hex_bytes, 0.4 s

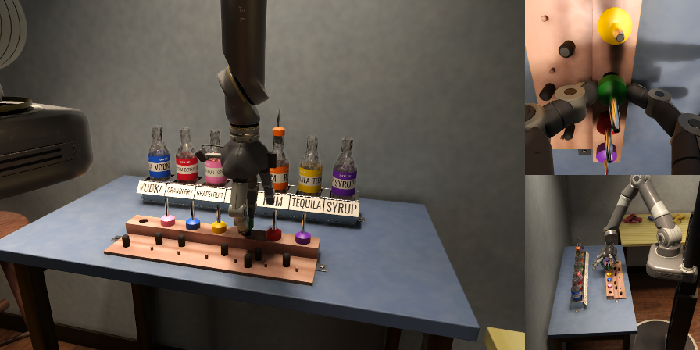R -31 334 717, 1 100 4, 23 -5 97, 27, tips 0 -26 175, 30 108 169, 0 24 178, -30 106 171. Camera 406, 0 31 95, 100 -1 0

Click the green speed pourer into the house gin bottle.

80A81E6B8800800800EC680080080080078C83F8008008008007A9823
